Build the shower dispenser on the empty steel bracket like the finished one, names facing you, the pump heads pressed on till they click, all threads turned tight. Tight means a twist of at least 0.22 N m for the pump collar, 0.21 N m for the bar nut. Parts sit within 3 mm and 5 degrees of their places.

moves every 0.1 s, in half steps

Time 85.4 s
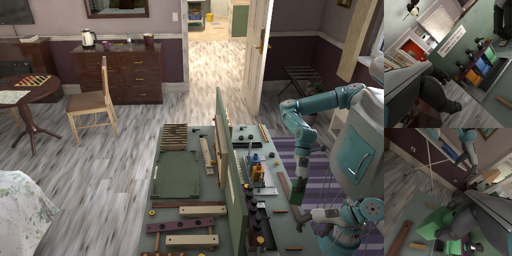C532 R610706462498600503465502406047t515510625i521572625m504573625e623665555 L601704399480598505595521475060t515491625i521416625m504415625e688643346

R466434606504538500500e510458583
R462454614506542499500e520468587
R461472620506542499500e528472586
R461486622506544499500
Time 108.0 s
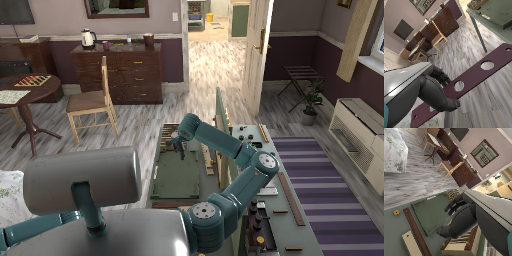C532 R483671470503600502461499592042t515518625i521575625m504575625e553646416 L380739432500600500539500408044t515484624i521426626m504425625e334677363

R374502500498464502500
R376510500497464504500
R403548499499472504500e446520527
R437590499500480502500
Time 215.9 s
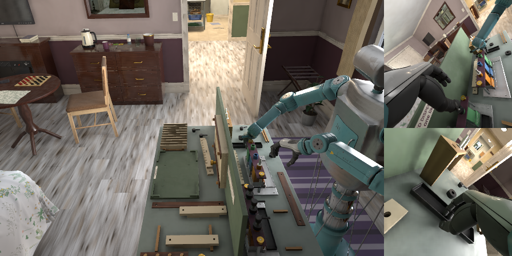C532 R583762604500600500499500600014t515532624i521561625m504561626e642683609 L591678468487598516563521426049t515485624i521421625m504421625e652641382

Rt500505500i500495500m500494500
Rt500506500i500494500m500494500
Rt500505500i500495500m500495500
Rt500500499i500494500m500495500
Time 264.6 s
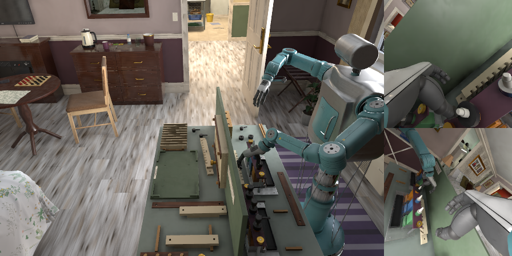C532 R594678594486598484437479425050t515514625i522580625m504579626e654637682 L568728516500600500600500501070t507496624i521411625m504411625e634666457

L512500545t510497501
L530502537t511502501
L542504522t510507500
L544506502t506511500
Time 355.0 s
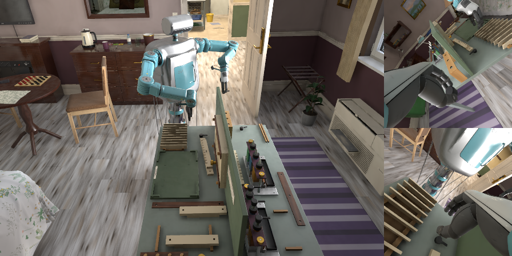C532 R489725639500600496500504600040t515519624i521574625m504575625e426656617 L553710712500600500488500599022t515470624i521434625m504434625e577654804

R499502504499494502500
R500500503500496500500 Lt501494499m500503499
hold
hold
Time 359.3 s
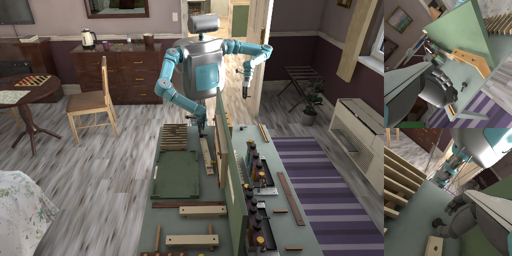C532 R509751639499600495525505597040t515519624i521574625m504575625e448669636 L590710689500600500517500599022t515471624i521435625m505434625e639654770

R499552502
R499534502500500500500
R500520500
R500510500
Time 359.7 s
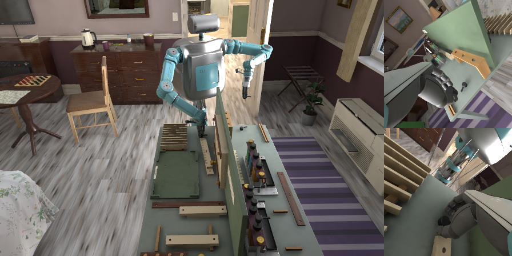C532 R508760639499600495525505597040t515519624i521574625m504575625e451673638 L589710689500600500517500599022t515471624i521435625m505434625e639654770

R501504498
hold
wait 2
Rt500505500i500496500m500495500
hold
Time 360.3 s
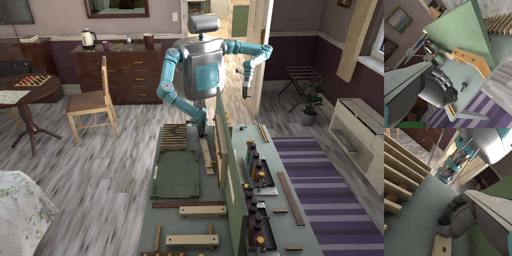C532 R508760639499600495525505597039t515520624i521574625m504574625e451674638 L590710689500600500517500599022t515471624i521435625m505434625e639654770

Ri500496500m500495500
Rt500504500i500496500m500495500
Rt500503500i500496500m500495500
Rt500503500i500496500m500495500
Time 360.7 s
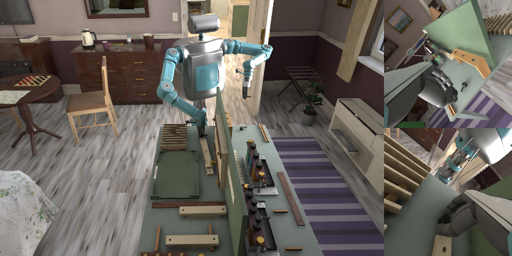C532 R508760639499600495525505597029t515525624i521569625m505568626e451674638 L590710689500600500517500599022t515471624i521435625m505434625e639654770

Rt500504500i500496500m500495500
Rt500504500i500496500m500494500
Rt500499500i500496500m500500499
Ri500496500
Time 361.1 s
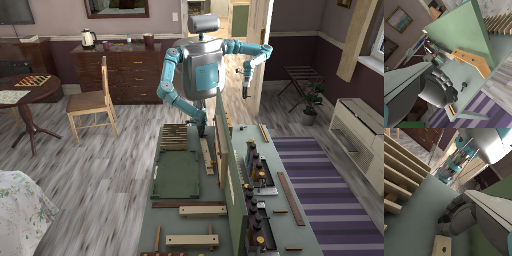C532 R508760639499600495525505597023t515526625i521564625m504564626e451674638 L590710689500600500517500599022t515471624i521435625m505434625e639654770

Ri500496500
Rt500505499i499500500m500498500
Rt501509498i500499499m500496499
Rt500508499i500500499m500497500
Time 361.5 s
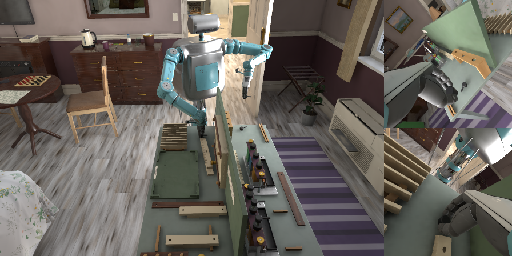C532 R508760639499600495525505597022t515526624i521563625m504564625e451674638 L590710689500600500517500599022t515471624i521435625m505434625e639654770

R500484500t500505499 L507500499500494500500
R500458500i500497499 L524498496500482500500
R500432500t500505499m500496499 L543494493500470500500
R500416500e475454487 L559494492501458498500
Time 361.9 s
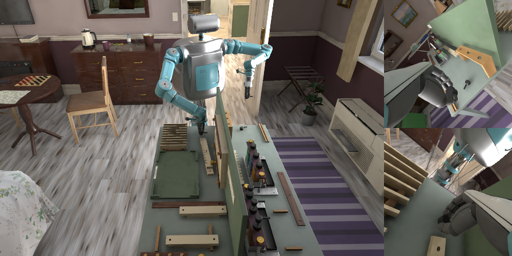C532 R508752639499600495525505597022t515527624i521563625m504564626e448670637 L594709688500600500505500600022t515471624i521435625m505434625e639654772

R500422500t500506499e479456488 L567494489501450498500
R500446500t500507499 L572492487501446498500
R500472500t500506499 L574492488501446498500
R501486498 L572492487499446497500
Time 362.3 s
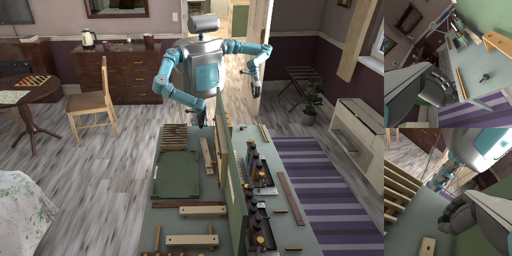C532 R508740639499600495525505597021t515527624i521563625m504564626e445663635 L609708686500600501467499594022t515471624i521435625m505434625e639654772

R500492500t500505499 L572492487499446497500t501495499i500503499m500502499
L572492487501446498500t502494499i500504499
L572492487501446498500
L574494488501446498500t501493499e502494472
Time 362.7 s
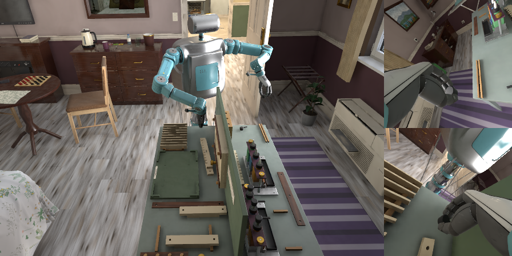C532 R508739639499600495525505597022t515527624i521563625m504564626e445663635 L623706684501600501436500577022t516471624i521435625m505434625e639654768

L572492487501446498500t500495499i500503499e501496470
L571492489501446498500
L571494489501446498500
L572494487501446498500t500494499
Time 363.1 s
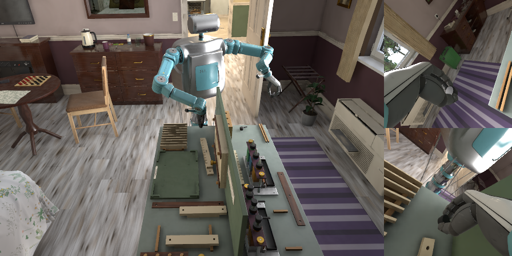C532 R508739639499600495525505597022t515527624i521563625m504564626e445663635 L640705681500600502409500541022t516471625i521435625m505434625e639654761

L572492487501446498500t500493498i499504499
L572492487501448498500m500502500
L574492488501448498500t500494498
L574492488501446498500i500504499
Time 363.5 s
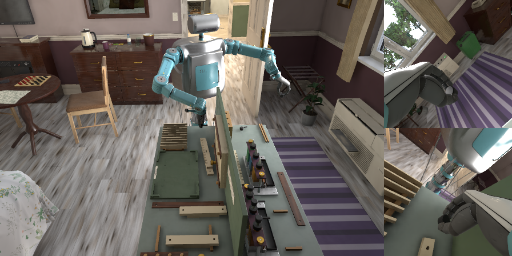C532 R508739639499600495525505597022t515527624i521563625m504564626e445663635 L656703678500600503400500503022t516471624i521435625m505434625e637655751

L565494488500450500500m500503499e487492446
L555494490500460500500t500493499
L540496494501470498500
L525496498501482498500
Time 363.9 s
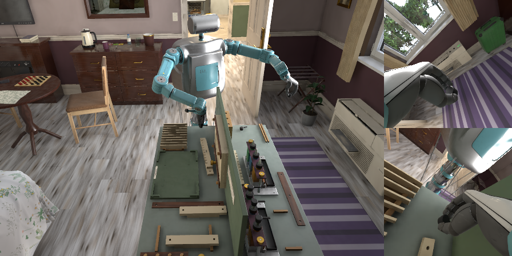C532 R508739639499600495525505597022t515527624i521563625m504564626e445663635 L668702676498600503404499472021t516471625i521435625m504434625e634654740

L514498498501490498500
L508500497501494498500
L504500500
hold
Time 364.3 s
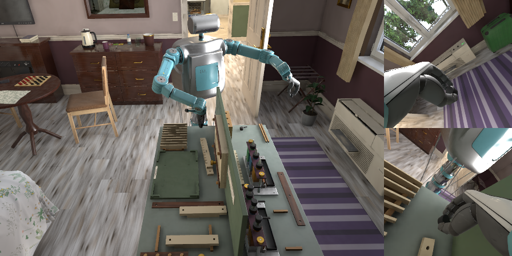C532 R508739639499600495525505597022t515527624i521563625m504564626e445663635 L670702676499600504406500467021t516471625i521435625m504434625e633654738

hold
hold
B500501499
B499504495
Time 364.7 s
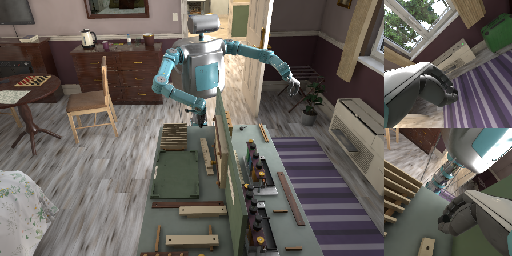C532 R508739639499600495525505597022t515527624i521563625m504564626e445663635 L670701675499600504406501467021t516471625i521435625m504434625e634654738

B498509489
B498514483
B498520477
B497524472
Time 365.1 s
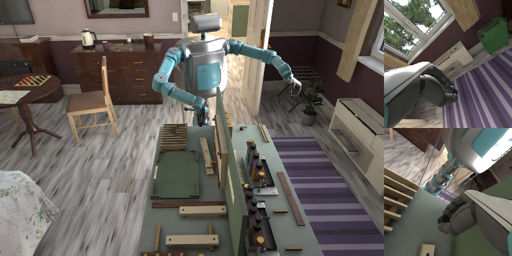C532 R508739643498600495530505595022t515527624i521563625m504564626e444663642 L671701671500600504404501472021t516471625i521435625m504434625e638654735

B496529467
B496533461
B496538456
B496542451
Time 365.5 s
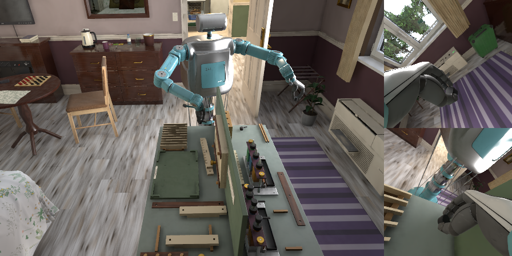C532 R508739653498600495542505590022t515527624i521563625m504564626e444663659 L673701660500600504401501485021t516471625i521435625m504434625e647654729

B495546446
B495549442
L500500500 B495553438
B495556434
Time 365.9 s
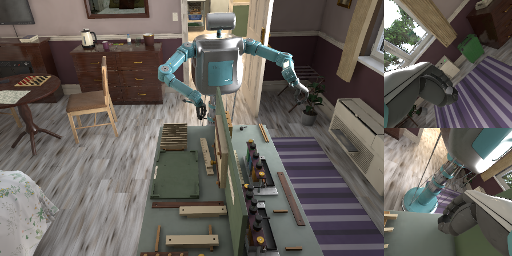C532 R509739667497600496558505581022t515527624i521563625m504564626e448663683 L673701643501600504400501503021t516471625i521435625m504434625e660654716

B495559431
B495562428
B495564425
B494566422
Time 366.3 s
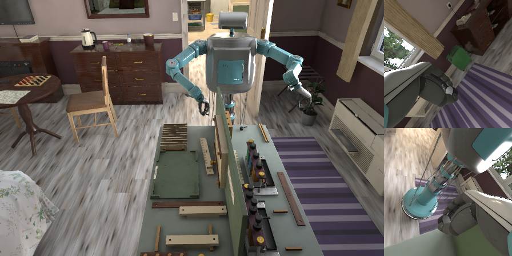C532 R514739681496600496573505568022t515527624i521563625m504564626e459663712 L671701626501600504403500523021t516471625i521435625m504434625e673654698

B494568420
B495570418
B495571417
B495572416
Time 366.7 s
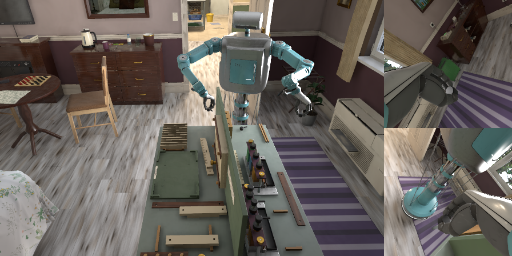C532 R525739698495600497588505548022t515527624i521563625m504564626e478663742 L662701605502600503411500546021t516471625i521435625m504434625e682654675

B495572416
B495572416
B494572416
B494572416
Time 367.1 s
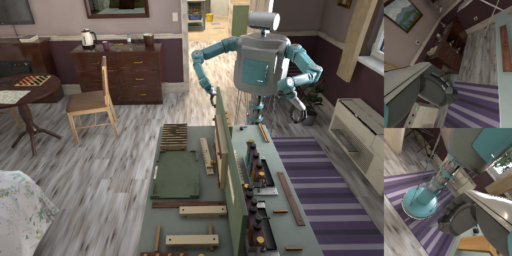C532 R541739713495600499598505521022t515527624i521563625m504564626e506663766 L646701585503600503428500570021t516471625i521435625m504434625e685654648

B495571417
B495569419
B495567421
B495566423
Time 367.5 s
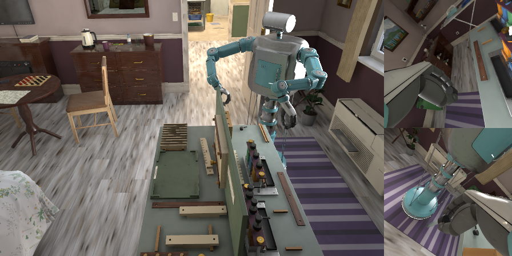C532 R558739722495600500600505496022t515527624i521563625m504564626e537663782 L628701571504600502448500585021t516471625i521435625m504434625e682654623

B495564426
B494561429
B494558432
B495555435
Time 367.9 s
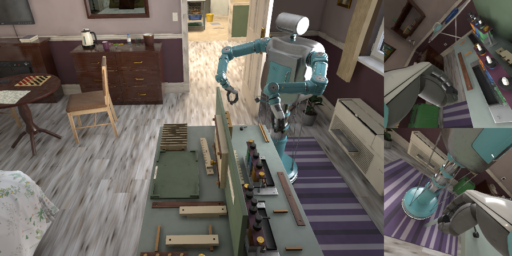C532 R575739726495600501597505475022t515527624i521563625m504564626e567663789 L611701564504600501467500595021t516471625i521435625m504434625e674654603

B496551439
B495548444
B495544448
B496540453
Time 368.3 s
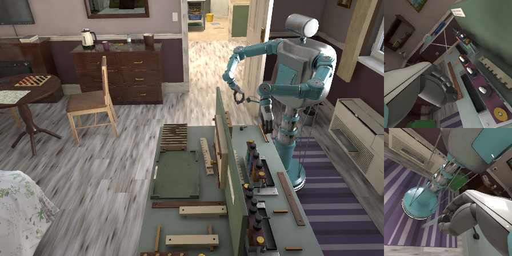C532 R587739726495600502591505459022t515527624i521563625m504564626e592663790 L596701561504600500484500599021t516471625i521435625m504434625e664654588

B496536458
B496532463
B497527468
B497522474
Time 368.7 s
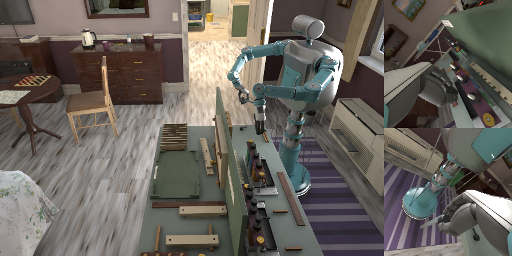C532 R595739725496600503586505450022t515527624i521563625m504564626e608663788 L587702560504600500494500600021t516471625i521435625m504434625e656654579

B497517479
B498513485
B499508491
hold
